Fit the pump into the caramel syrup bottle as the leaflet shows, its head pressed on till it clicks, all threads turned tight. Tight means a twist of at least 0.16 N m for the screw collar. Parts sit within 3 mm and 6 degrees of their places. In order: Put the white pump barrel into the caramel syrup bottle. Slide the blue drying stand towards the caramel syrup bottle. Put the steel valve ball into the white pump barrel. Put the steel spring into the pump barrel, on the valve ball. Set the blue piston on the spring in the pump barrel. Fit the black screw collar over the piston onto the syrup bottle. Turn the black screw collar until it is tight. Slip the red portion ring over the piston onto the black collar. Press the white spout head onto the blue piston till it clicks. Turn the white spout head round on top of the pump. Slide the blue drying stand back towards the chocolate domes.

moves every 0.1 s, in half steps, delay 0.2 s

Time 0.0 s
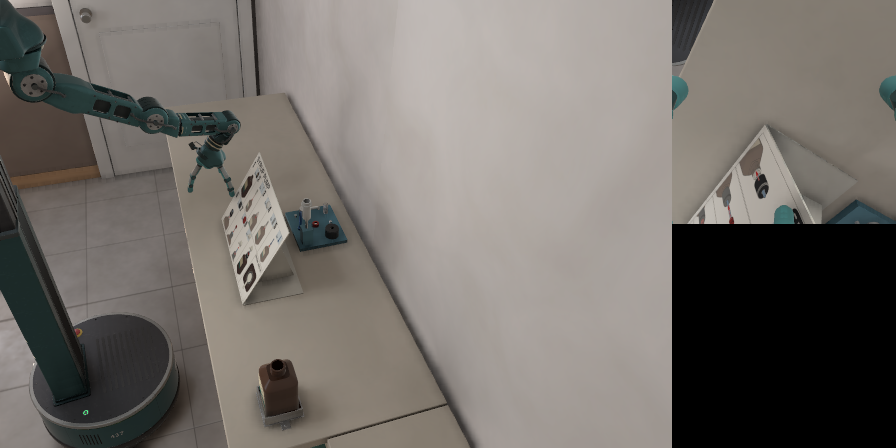C541 R403813659500600500592500540148t500416653i573542653m427542653e368730633

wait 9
R498500502
R491500520502494500500t500506500i495497500m505497500
R485498541506488497500t500512500i490494500m510494500
R480496558507482495500t500511500i490494500m510494500
R477496563509480494500t500508500i491495500m509495500
R485496541508486497500t500506500i491495500m509495500
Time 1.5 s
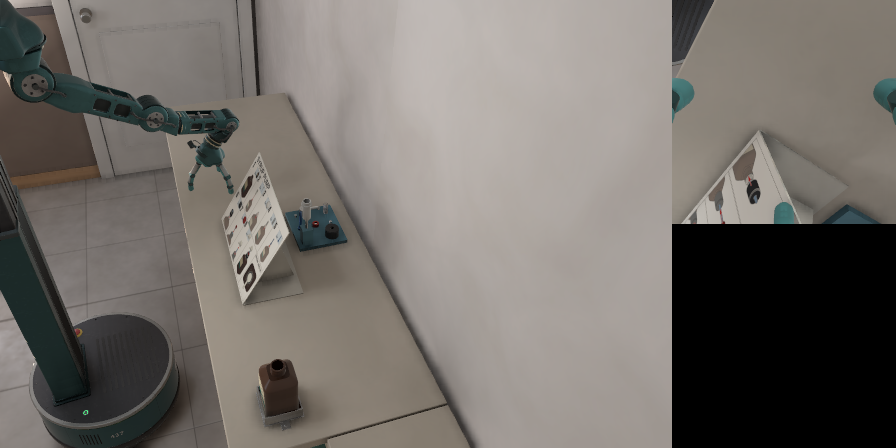C541 R401812665501600503589497545133t500425653i565537653m435537653e365730637

R494500513t500505500i491495500m509495500
R500500500t500506500i491495500m509495500
Rt500507500i491495500m509495500
Rt500508500i490494500m510494500
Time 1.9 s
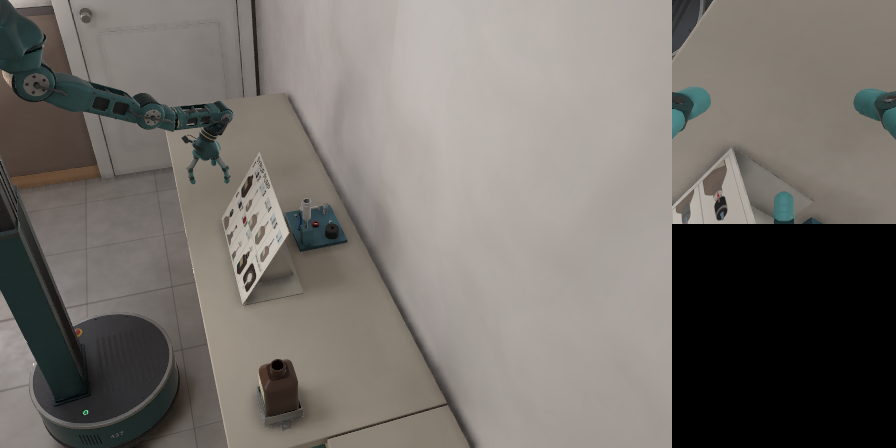C541 R398812673503600507585494553111t500433653i554531653m446531653e363731639

R500500502t500508500i490494500m510494500
R501498506502496500500t500508500i490494498m510494498
R504496513506490497500t500508500i490494492m510494492
R506494521511484496500t500508500i490494488m510494488
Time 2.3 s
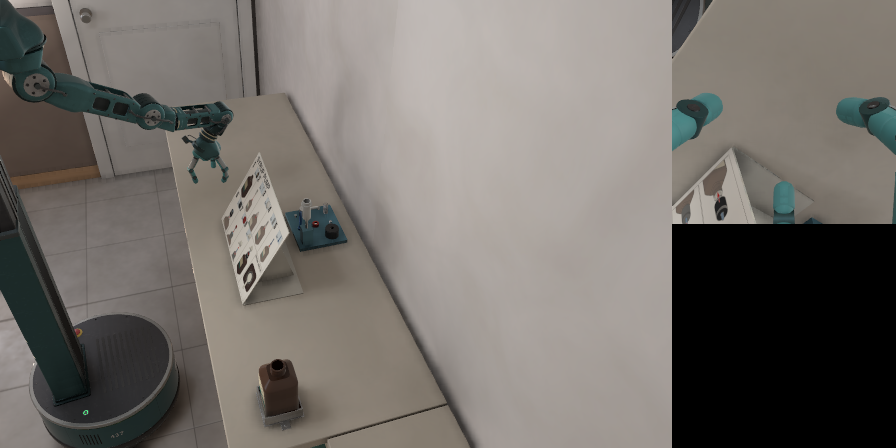C541 R399812673503600507585494553086t500443653i542524653m458524653e364730640

R507490529515478495500t500510498i491495487m509495487
R509486537517470495500t500512492i497498494m503498494
R508482545521462492500t500512488i498499496m502499496
R508476553523456492500t500510488i501500500m499500500
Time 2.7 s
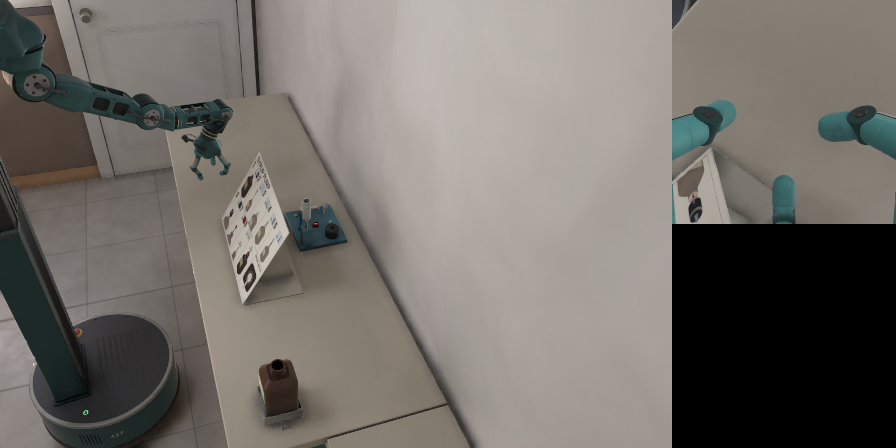C541 R400810679504598518574485565056t500458650i529517639m471517639e362731640

R506472556525450489500t500513495i488493493m512493493
R504468556526446487500t500498501i500500498m500500498
R498464555524440487500t500498498i502501500m498501500
R494460556524434486500t500498496i505503502m495503502
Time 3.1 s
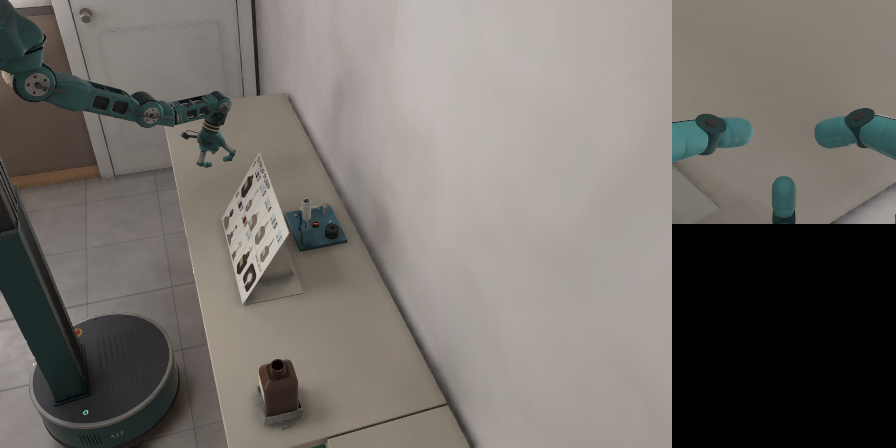C541 R402804692501593537545466583038t500470641i523513635m477513635e360732642

R489458553521430484500t500501496
R484458546517426483500
R483456540515424481500
R483456531513422479500
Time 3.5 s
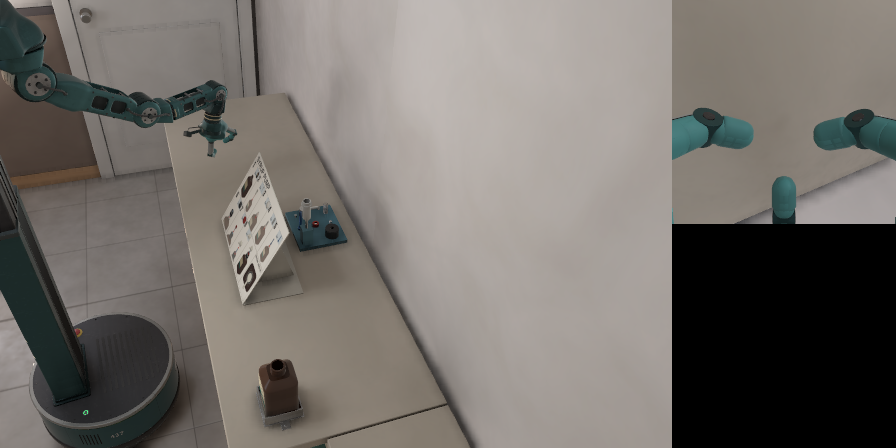C541 R399796702491587548502452588047t500468637i528516636m472516636e358732644

R484456523508422476500
R486458515502422475500
R488460510497426474500
R492460503495428472500
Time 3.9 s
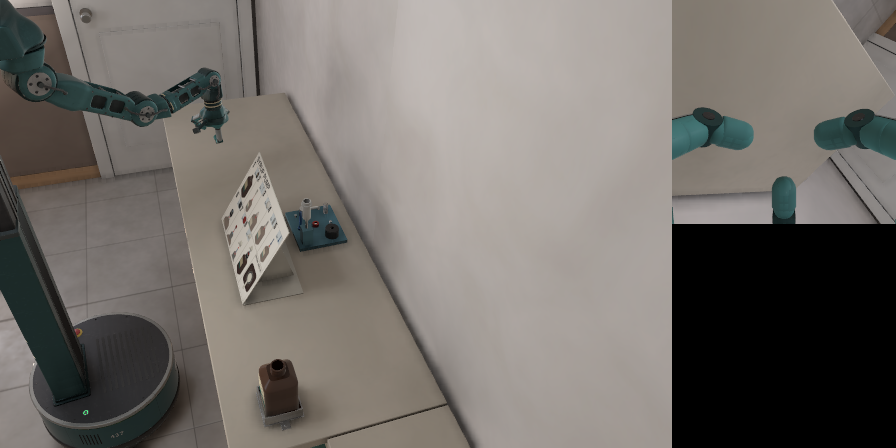C541 R395785708476587543441452565047t500468636i528516636m472516636e355733646

R498464498493432473500
R503466493491436473500
R506466491489442474500
R508468490487448474500
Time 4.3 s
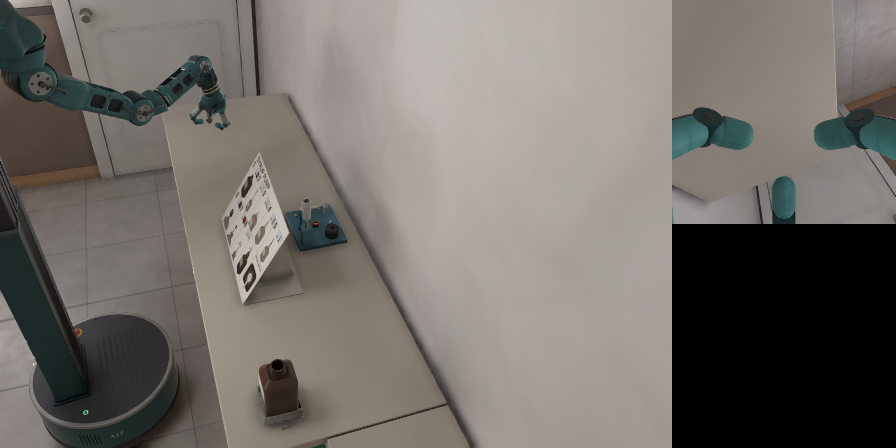C541 R395778708476593528411468532047t500468636i528516636m472516636e351733648

R510468490485454474500
R510470490486460476500
R513474492486466480500
R513478492489472484500
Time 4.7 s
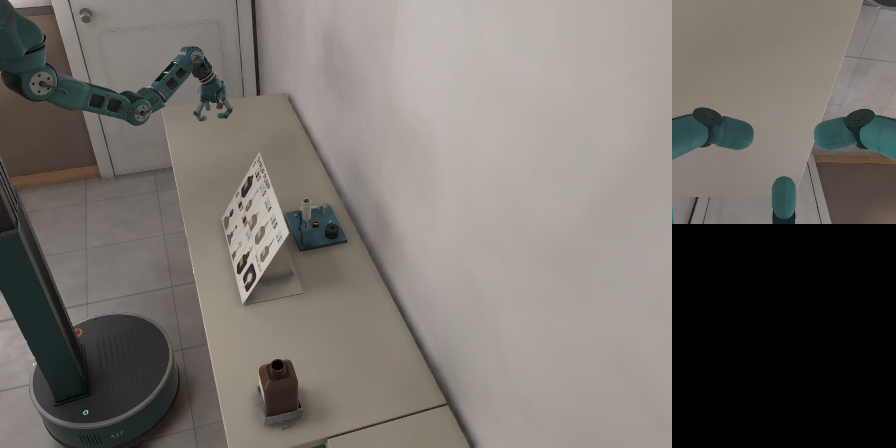C541 R397770705489599509401490495047t500468636i528516636m472516636e349734650

R511480494492478487500
R507486495492484491500
R504490497495490493500
hold
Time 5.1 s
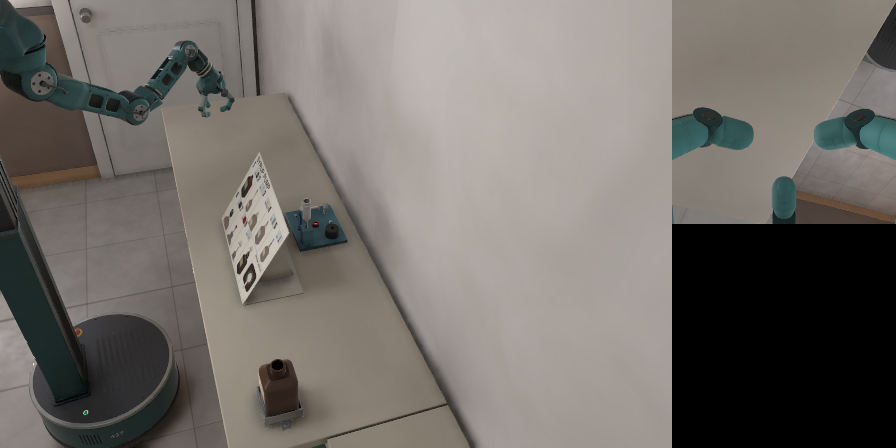C541 R400767704498600501402498480047t500468636i528516636m472516636e348734650

hold
hold
B500500499
B500500495
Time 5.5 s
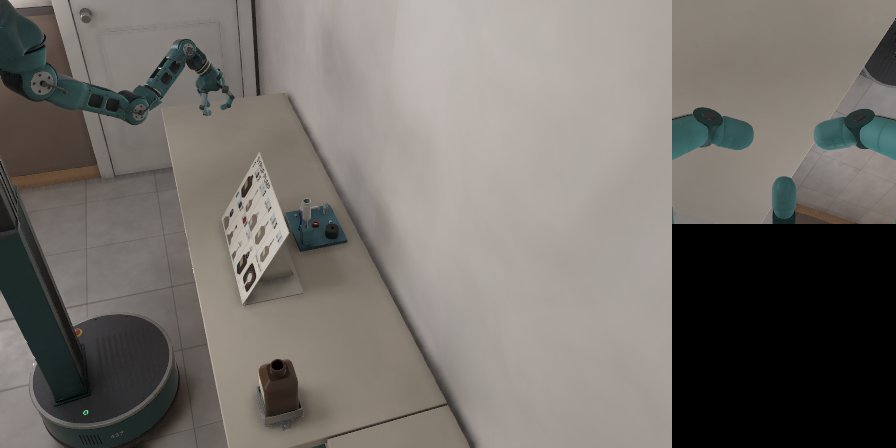C541 R400766704500600500403500477047t500468636i528516636m472516636e348734650

B500500488
B500500479
B500500471
R503500497 B500500464
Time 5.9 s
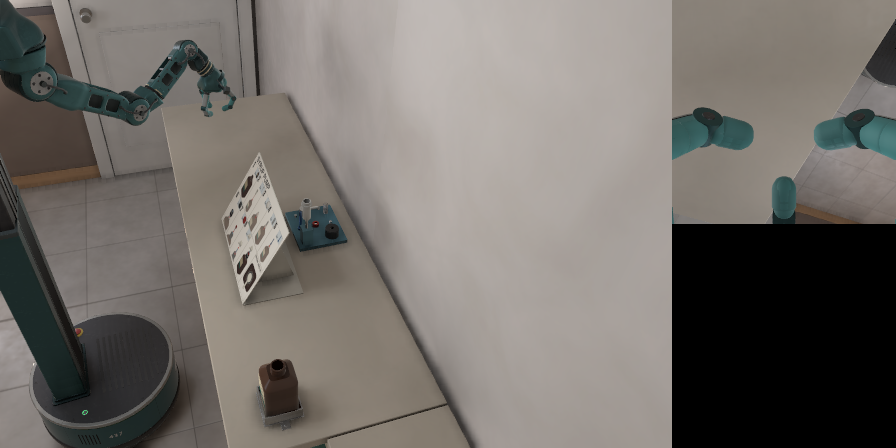C541 R405766699500600500402500481047t500468636i528516636m472516636e350734648

B500500458
B500500451
B500500445
B500500439
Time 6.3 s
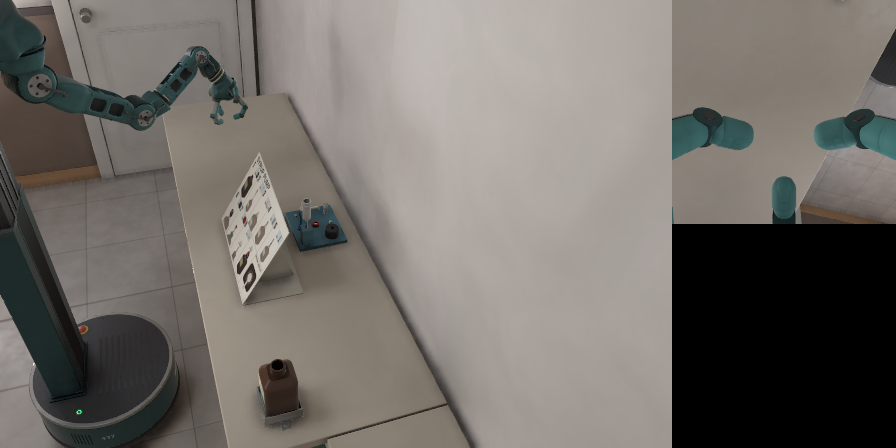C541 R419766682500600500400500494047t500468636i528516636m472516636e357734640

B500500434
R501500497 B500500429
B500500425
B500500422
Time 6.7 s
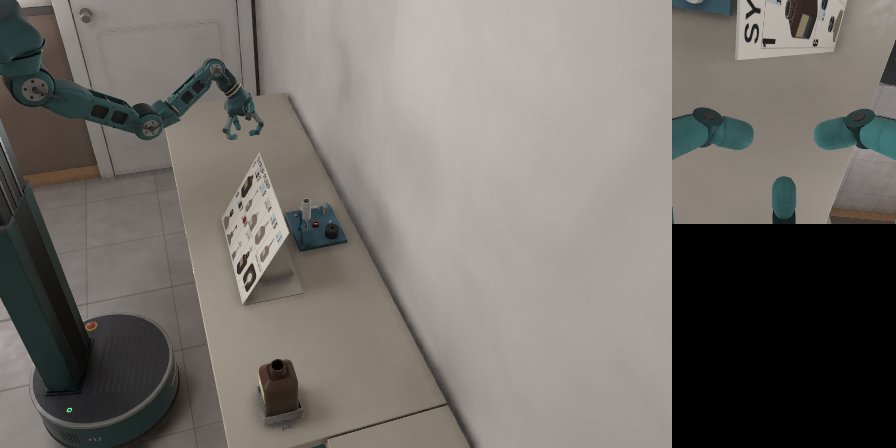C541 R436766654500600500401500515047t500468636i528516636m472516636e366734626

B500500420
B500500418
B500500416
B500500415
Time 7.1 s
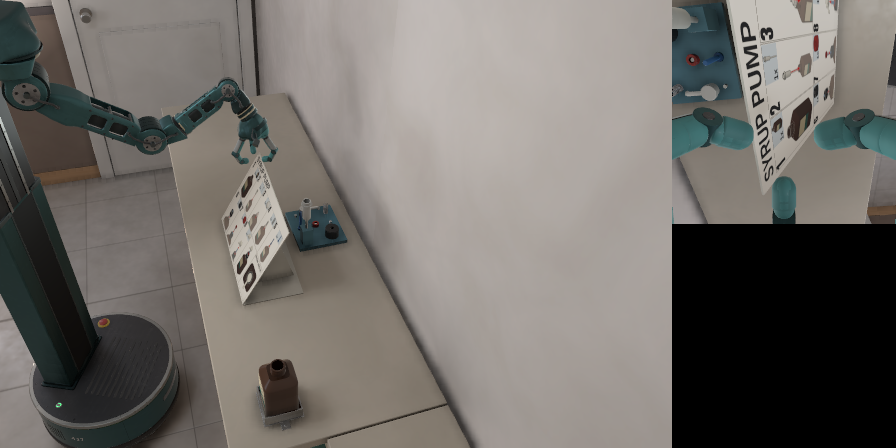C541 R447766622500600500406500535047t500468636i528516636m472516636e373734607

B500500416
B500500417
B500500418
B500500421
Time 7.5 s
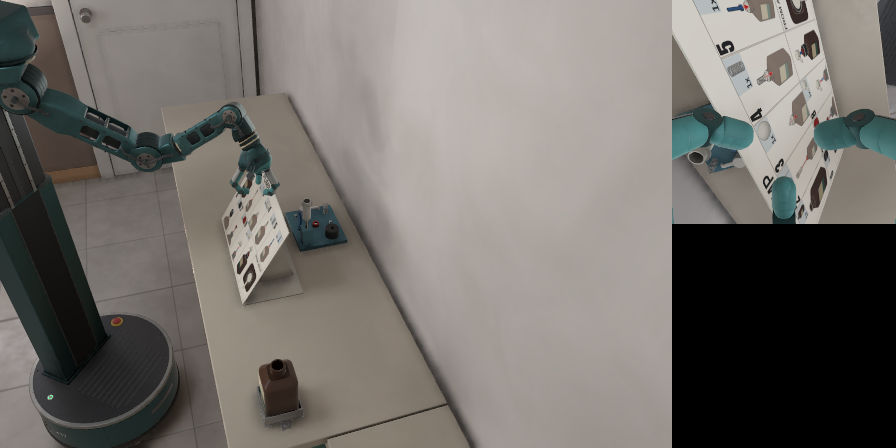C541 R450766576500600500420500560047t500468636i528516636m472516636e375734585

B500500424
B500500429
B500500433
B500500438
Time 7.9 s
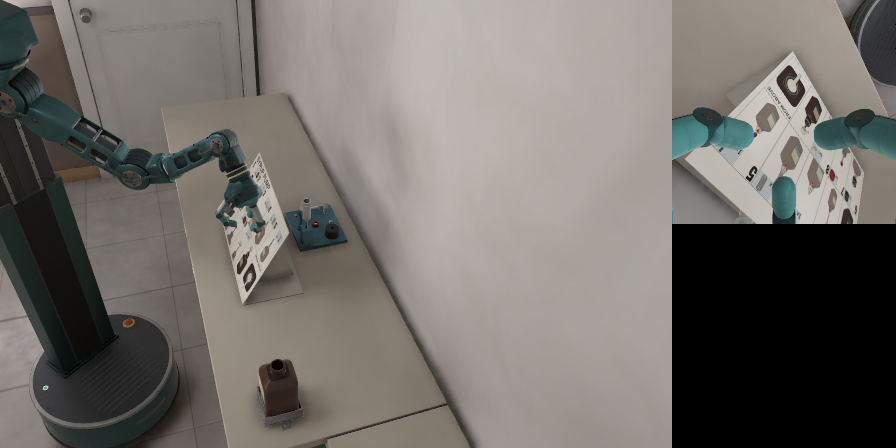C541 R444766545500600500433500575047t500468636i528516636m472516636e373734566

B500500443
R500498502 B500500450
B500500457
R502500502 B500500464
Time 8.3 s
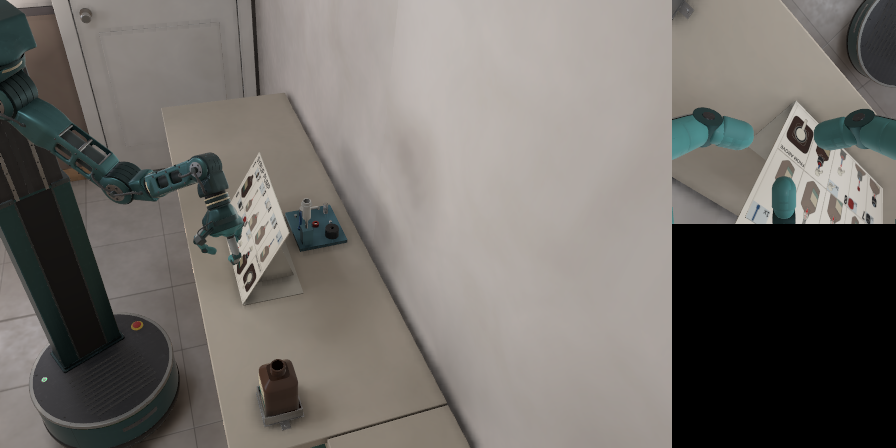C541 R435766519500600500447500585047t500468636i528516636m472516636e368734552

B500500470
B500500478
B500500486
R500500502 B500500494
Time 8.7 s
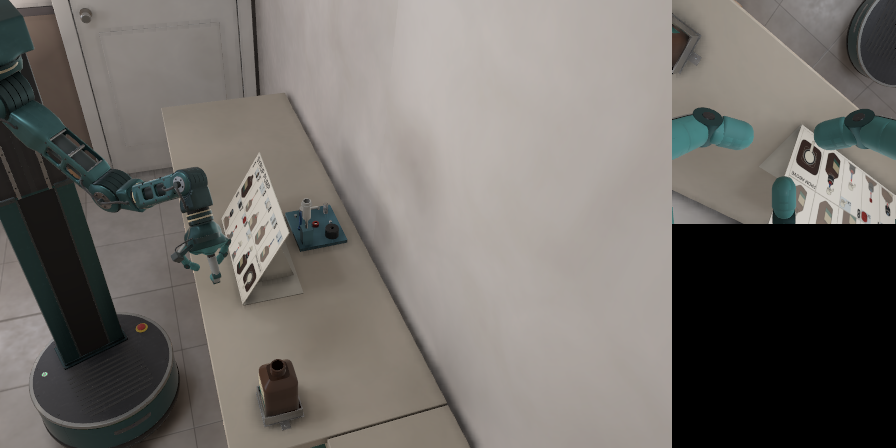C541 R427766505500600500456500590047t500468636i528516636m472516636e364734545

B506500499
B517500501
B532500501
R506506492 B544500500
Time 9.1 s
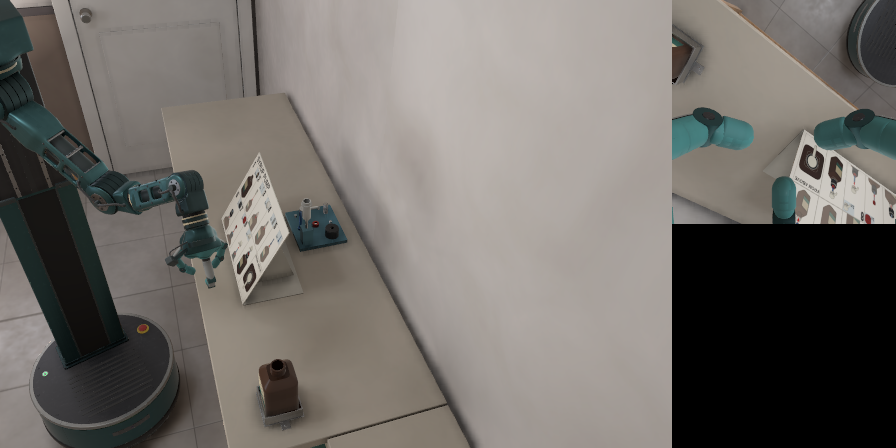C541 R428765503500600499456501590047t500468636i528516636m472516636e365734542

B554500500
R506506490 B559500501
B561500501
B559500501
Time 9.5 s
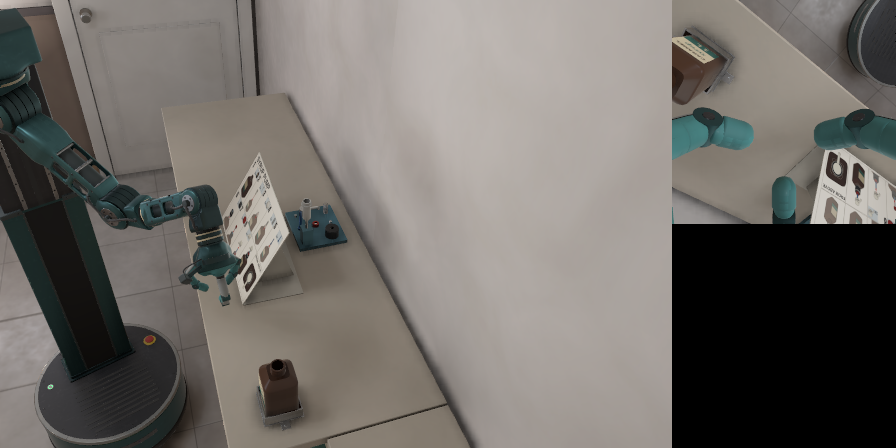C541 R442766484500600500456500590047t500468636i528516636m472516636e378734524

B553500501
B544500501
B532500500
B518500500
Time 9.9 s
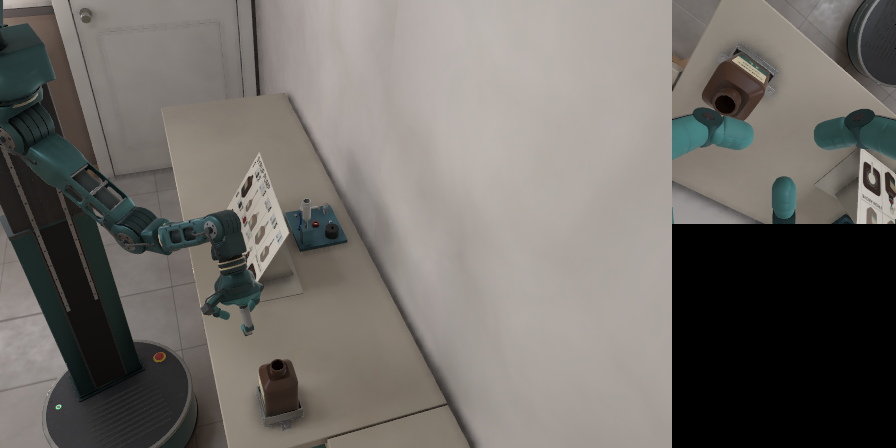C541 R456766466500600500456500590047t500468636i528516636m472516636e392734506

B506500501
B501500507
B502500517
B505500527
